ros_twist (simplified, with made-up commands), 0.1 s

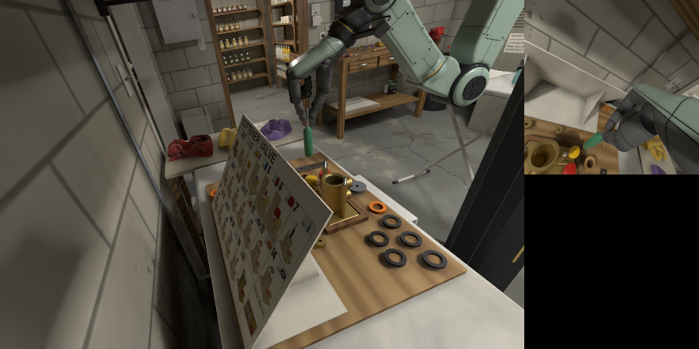R 531 183 272, 7 1 -100, 98 20 7, 0, tips 20 43 148, 22 65 150, 8 54 76, -14 52 68. Base. Camera 499 752 476, 24 -80 -55, -97 -20 -13

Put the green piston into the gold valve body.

twist: {linear: {x: -0.133, y: 0.119, z: 0.058}, angular: {x: -0.01, y: 0.00, z: 0.64}}
gripper: {position: 0.000}
thumb: {thumb_x: 0.000, thumb_y: 0.000, thumb_z: 0.000}
index: {index_x: 0.000, index_y: 0.000, index_z: 0.000}
middle: {middle_x: 0.000, middle_y: 0.000, middle_z: 0.000}
ring: {ring_x: 0.000, ring_y: 0.000, ring_z: 0.000}
cmd_vel: {linear: {x: 0.000, y: 0.000}, angular: {z: 0.00}}
